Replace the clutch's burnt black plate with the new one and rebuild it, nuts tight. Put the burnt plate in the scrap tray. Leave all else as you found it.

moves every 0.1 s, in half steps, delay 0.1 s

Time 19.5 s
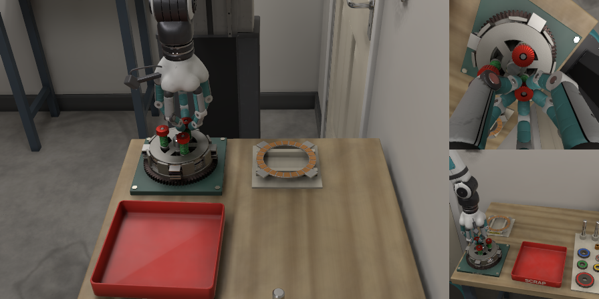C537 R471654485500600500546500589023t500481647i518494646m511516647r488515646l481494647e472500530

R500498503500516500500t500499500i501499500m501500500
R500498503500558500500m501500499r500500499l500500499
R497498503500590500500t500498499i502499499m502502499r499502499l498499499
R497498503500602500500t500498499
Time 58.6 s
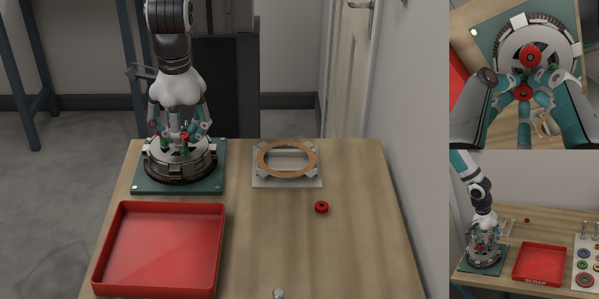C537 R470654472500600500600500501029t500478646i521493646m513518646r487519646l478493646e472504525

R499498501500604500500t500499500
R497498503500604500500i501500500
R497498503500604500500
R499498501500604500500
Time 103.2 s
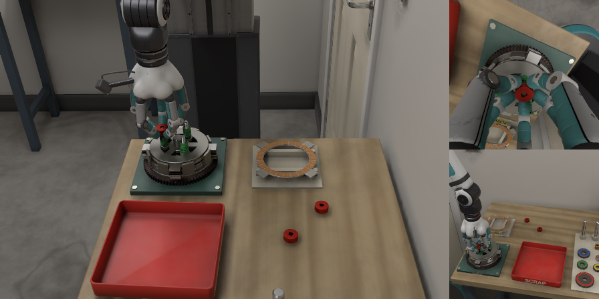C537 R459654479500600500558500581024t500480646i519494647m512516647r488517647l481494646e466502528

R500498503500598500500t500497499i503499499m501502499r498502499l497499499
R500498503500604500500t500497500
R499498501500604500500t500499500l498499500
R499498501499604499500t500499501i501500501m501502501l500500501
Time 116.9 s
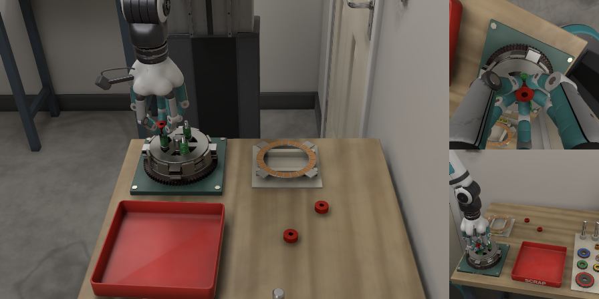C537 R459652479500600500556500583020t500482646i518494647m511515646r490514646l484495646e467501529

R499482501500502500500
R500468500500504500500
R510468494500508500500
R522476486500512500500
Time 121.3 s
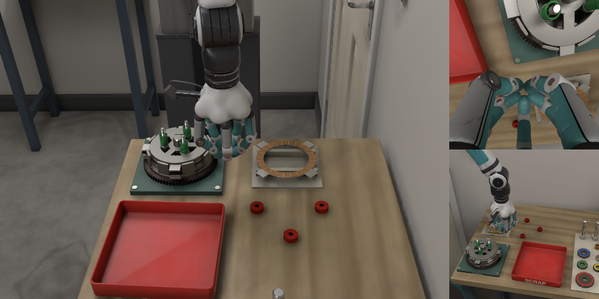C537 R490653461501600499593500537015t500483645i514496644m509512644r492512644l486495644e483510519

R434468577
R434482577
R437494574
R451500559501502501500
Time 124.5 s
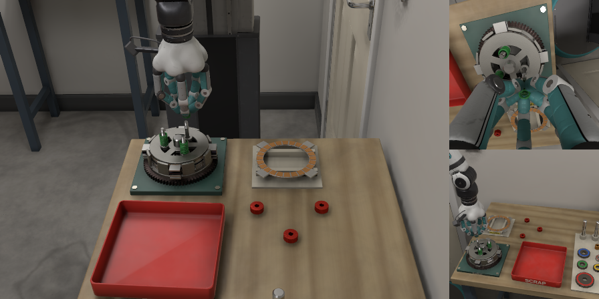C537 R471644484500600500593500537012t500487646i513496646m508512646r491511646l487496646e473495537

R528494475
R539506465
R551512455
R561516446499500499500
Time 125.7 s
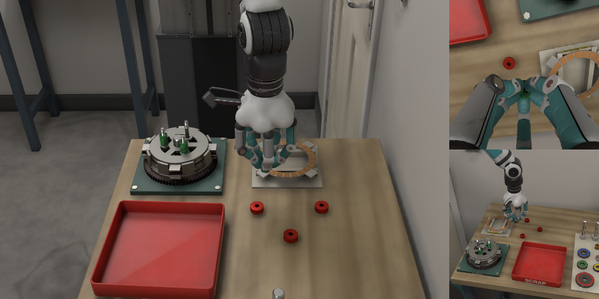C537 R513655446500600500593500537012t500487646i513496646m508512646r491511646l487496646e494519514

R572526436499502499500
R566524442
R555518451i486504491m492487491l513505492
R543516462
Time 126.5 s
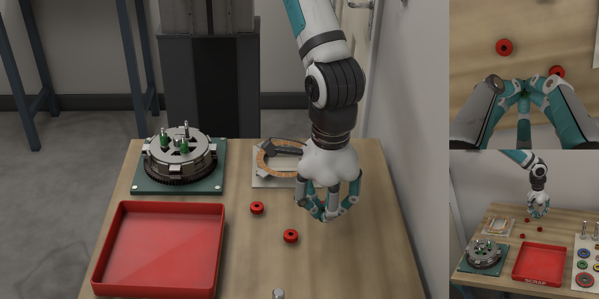C537 R534668427500600500593500536012t500487646i513496646m508512646r491511646l487496646e505544503

R500530500
R499516501t500505497i493502496m496493496r505494496l507502496
R497506503t500501500i499500500m500499500r500499500l501500500
R497498503500498500500t500499500i501500500m500501500r500501500l499500500
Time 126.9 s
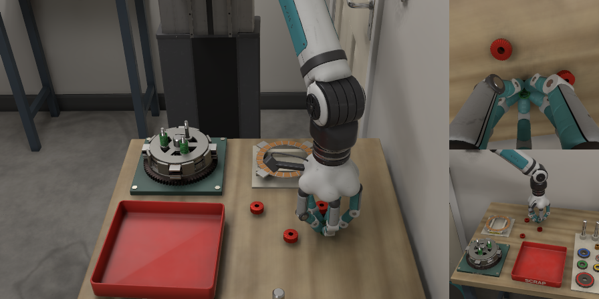C537 R534673427500600500593500536012t500486646i513495646m508512646r491511646l487496646e505547503

Rm500501500r499501500
Rt500499499i501500499m500501499l499500499
Rm501501499r499501499
Rt500496499i503499499m502503499r498503499l496499499
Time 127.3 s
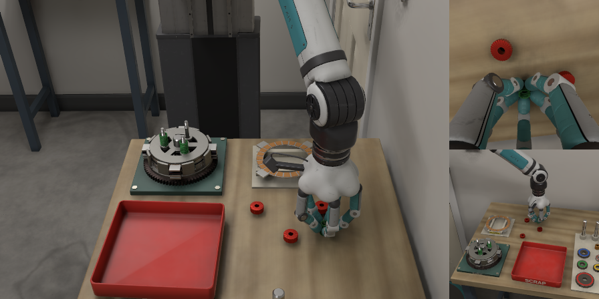C537 R534673427500600500593500537016t500484646i515495646m509514646r490513646l485495646e505547503

Rt500497500i503499500l497499500
Rt500497500m501501500r499502500
Rt500498501m501501501
Rr500500501l499499501
R497490503500498500500i501500501
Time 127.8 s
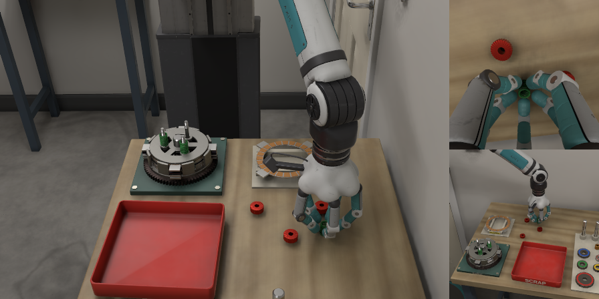C537 R534672427500600500593500537023t500481646i518494646m511516646r489516646l482495646e505547503

R497474503r500500501
R490464506500496500500
R478464517500494500500
R466470525500490500500
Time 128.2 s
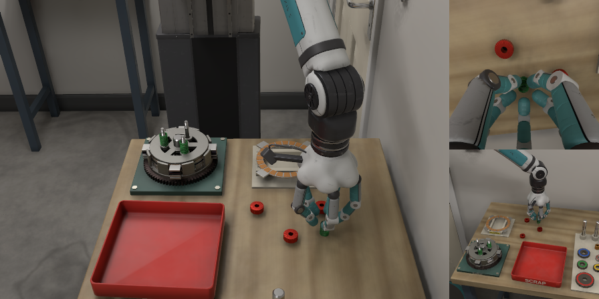C537 R532666428500600500592500540024t500480647i519494647m511516646r488516647l481494647e504541504

R459478529500488500500
R448480535500488500500
R434474546500486500500
R423470555500486500500
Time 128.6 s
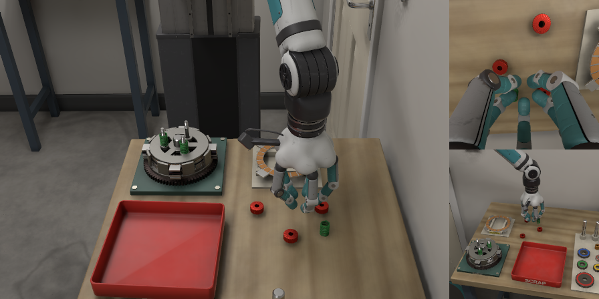C537 R523663434500600500588500547024t500480647i519494647m511516646r488516647l481494647e500533506

R420470558500486500500
R419472556500486500500
R417472557500486500500
R417470557501486501500
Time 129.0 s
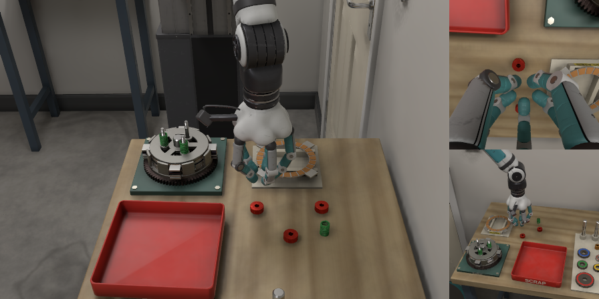C537 R503656448501600499582500558024t500480647i519494647m511516646r489516647l481494647e489516515

R419470556501486501500
R419472556500486500500
R417472557500486500500
R420478558501488501500
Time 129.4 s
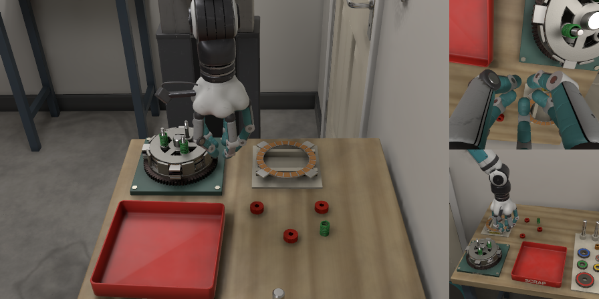C537 R488650459501600499576500565024t500480647i519494647m511516646r489516647l481494647e482508521

R422486556501490501500
R432494547501492501500
R450498534
R470500521500498500500
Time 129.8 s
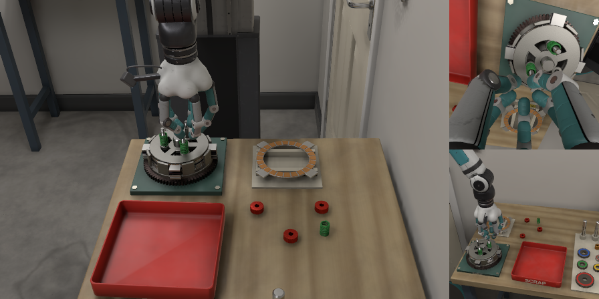C537 R471648471500600500571500570024t500480647i519494647m511516646r489516647l481494647e473501528

hold
hold
hold
R499510501
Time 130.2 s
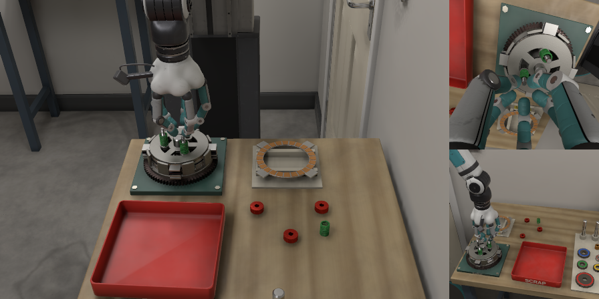C537 R470648472500600500571500571024t500480647i519494647m511516646r489516647l481494647e472501529

R499522501
R499530501
R499532501
R497530503
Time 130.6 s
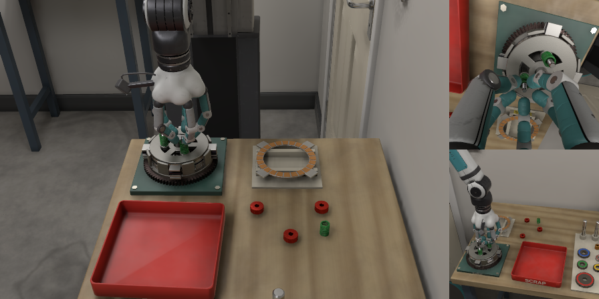C537 R470655472500600500571500571024t500480647i519494647m511516646r489516647l481494647e472504524

R499522501t500502500i498500500m499499500r501498500l501501500
R500512503t500505500i495501500m498496500r503496500l505502500
Rt500505500r503495500
R497498503500498500500t500505500i495502500m497496500r504495500l505501500
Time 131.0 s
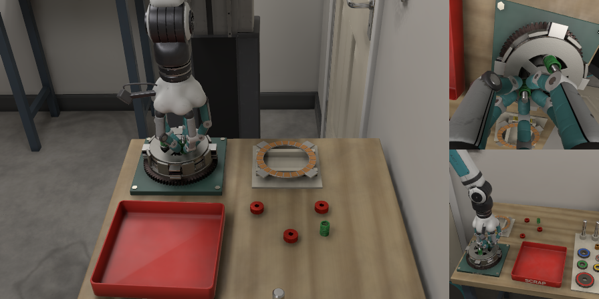C537 R470658472500600500571500571017t500484647i516495647m510514647r490513647l484495647e472506522

Rt500505500i495502500m497496500r504495500l505502500
R499498501t500501500i499501500m497496500r501499499l505502500
Rt500504497i493502496m497495497r505494496l506502497
Rt500508495i487504492m493491493r508489492l511503493
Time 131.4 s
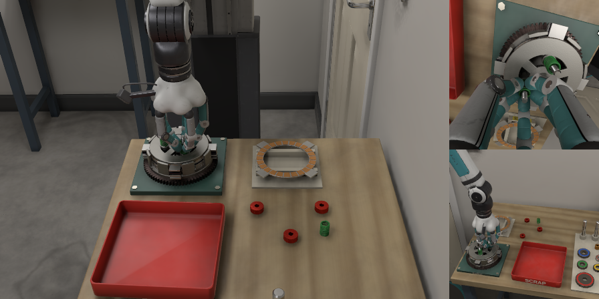C537 R470658472500600500570500571014t500485647i515495648m509512648r491512648l487496648e472506522

Rt500512493i483505489m491487489r511485489l515505489
R499496501
R497480503m492488491r510487490
R498462504
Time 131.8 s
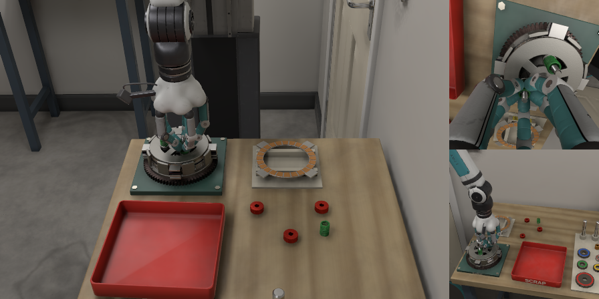C537 R470657472500600500570500571011t500486646i513495647m508511646r492511647l487496646e472506522

R500444503
R500434500
R507446496
R516466491
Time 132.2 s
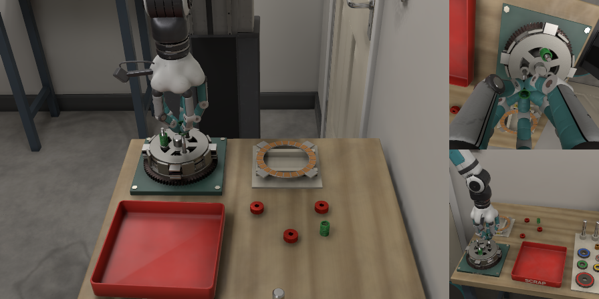C537 R470645471500600499570500571011t500486646i513495647m508511646r492511647l488496646e473500530

R525486483
R535502477
R550514469i485507491l513504492
R563522460
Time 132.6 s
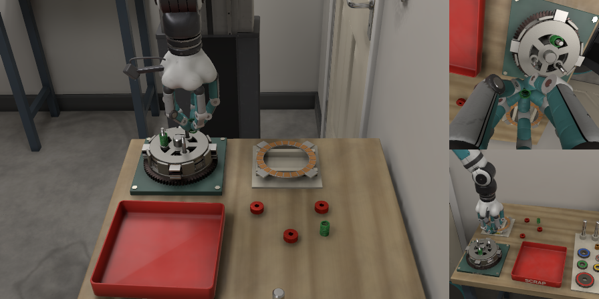C537 R477644467500600500570500571011t500487646i513493647m508512646r492510647l488496646e475500530

R572530455i485509491m493487492
R575534452
R577534451
R577534451
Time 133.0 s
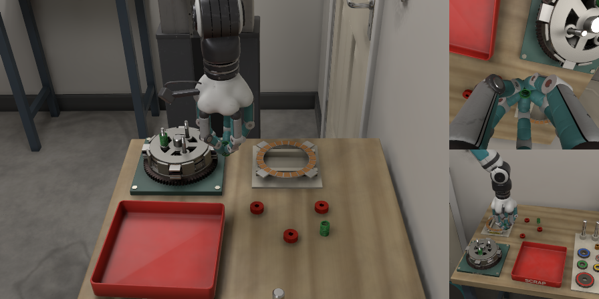C537 R493651456500600500570500571011t500487646i513494647m508512646r492510647l488496646e483508521

R577536451499502499500i485509490r509487491l512503493
R574534451
R562528458
R552524468i485510489m493486491
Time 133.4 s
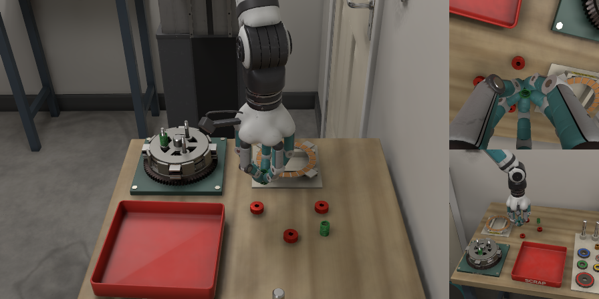C537 R510659444500600500571500571011t500487646i513494647m508512646r492510647l488496646e492519512

R541524474
R532528479
R519536488
R507542496
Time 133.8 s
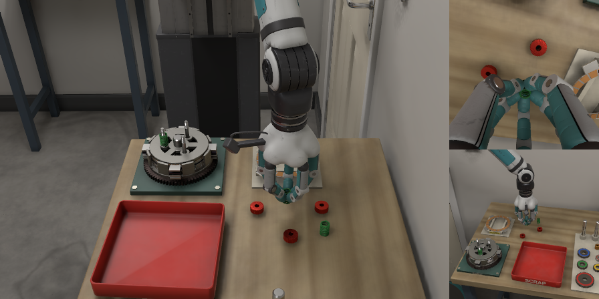C537 R519665439500600500571500571011t500487646i514494647m508512646r492510647l488496646e498529508

R500536500
R499524501t500508496i488507493m495489494r507491494l509502495
R497510503t500503499i496503498m498496498r502497498l503501499
R499500501t500499500i501500500m500501500r500501500l499500500
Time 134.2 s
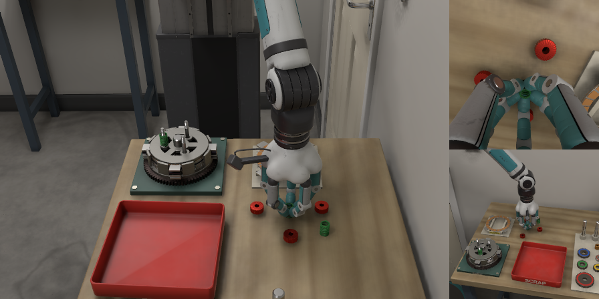C537 R520673438500600500571500571012t500486647i514494647m509512646r492511647l488496646e499535505

R499496501500498500500
Rt500499499m501500499r500500499l499500499
Ri501500499m501500499r499500499
Rt500497500i503499500m502502500r498502500l497499500
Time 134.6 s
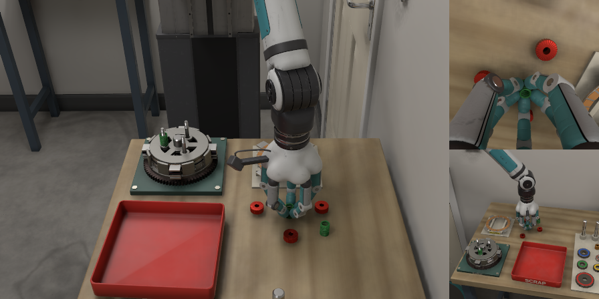C537 R520673438500600500570500571015t500485646i515494647m509514646r491512647l486496646e499535505

Rt500496500i504499499m503503500r497504500l496498500
hold
Ri502500500m501501500
Rt500499500l498499501
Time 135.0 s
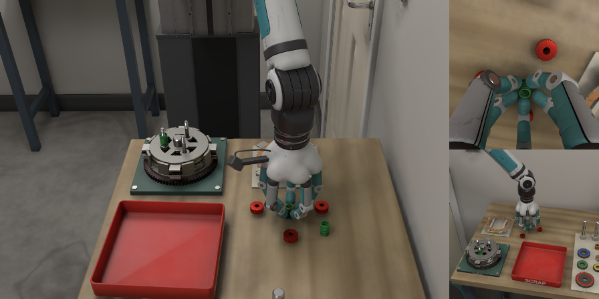C537 R520673438500600500570500571024t500481646i519493646m512517646r488516647l483494646e499535505

R499496501i500501500
R497482503500502500500
R496468504500506500500
R485464510500510500500
R473466518500516500500
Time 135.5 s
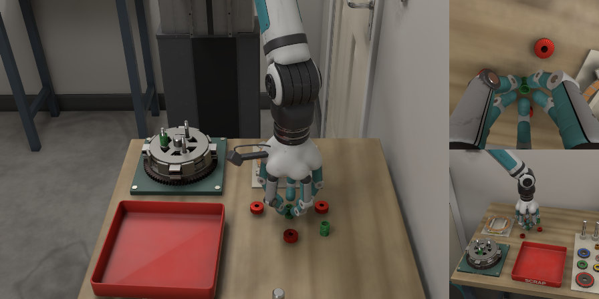C537 R519668439500600500572500569024t500480646i519493646m512516646r488516647l482494646e498531507

R465470523500522500500
R459474529500526500500
R445472538500528500500
R432468544500528500500
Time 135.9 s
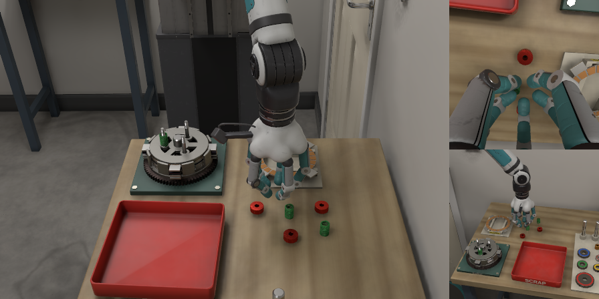C537 R513663443500600500582500558024t500480646i519493646m512516646r488516647l482494646e495525510

R426464549500530500500
R425464551500530500500
R425464551501528501500
R423464549501528501500
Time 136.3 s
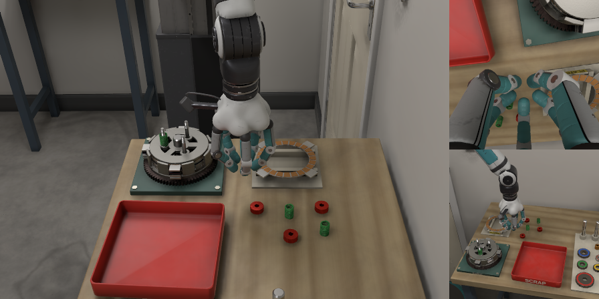C537 R497656453501600499593500538024t500480646i519493646m512516646r488516647l482494646e486513516

R422466551500530500500
R420472552500530500500
R420482555501528501500
R420490555501526501500
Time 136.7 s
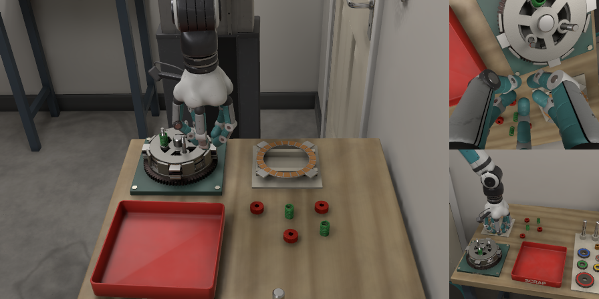C537 R478648466500600499599500513024t500480646i519494646m512516646r488516647l482494646e475502527

R422496551500524500500
R428500548500520500500
R445502538501512501500
R463500525501506501500
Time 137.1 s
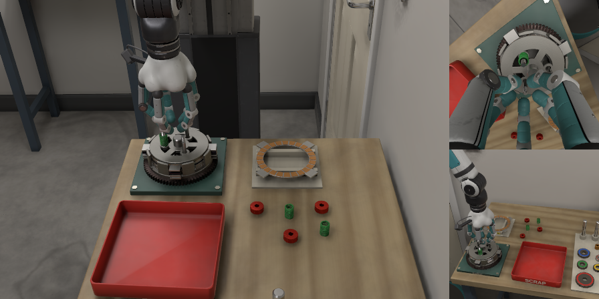C537 R462648477500600499600500497024t500480646i519493646m512516646r488516647l482494646e468499531

R481500512
hold
R500498503500500500500
hold
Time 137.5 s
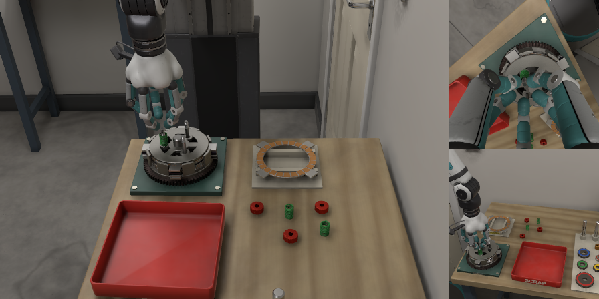C537 R459648479500600500600500495024t500480646i519494646m512516646r488516647l482494646e467499532

hold
R499510501
R499522501
R499530501
